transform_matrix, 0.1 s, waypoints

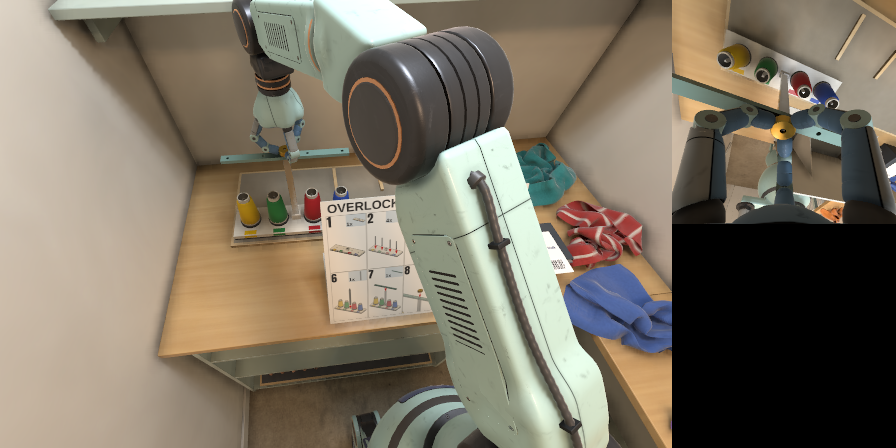R 562 246 263, -1 0 -100, -16 -99 0, 21, tips 0 -19 132, 16 8 132, -16 10 132. Base. Camera 42 201 707, 58 -7 -81, -12 -99 0
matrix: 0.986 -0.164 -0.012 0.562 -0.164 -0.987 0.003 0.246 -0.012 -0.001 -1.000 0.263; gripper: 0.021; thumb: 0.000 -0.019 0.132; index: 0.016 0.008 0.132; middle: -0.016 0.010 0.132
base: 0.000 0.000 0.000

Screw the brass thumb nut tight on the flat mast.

matrix: 0.705 -0.709 -0.009 0.562 -0.709 -0.705 0.003 0.246 -0.009 0.004 -1.000 0.264; gripper: 0.007; thumb: 0.000 -0.015 0.130; index: 0.008 0.005 0.128; middle: -0.009 0.005 0.128
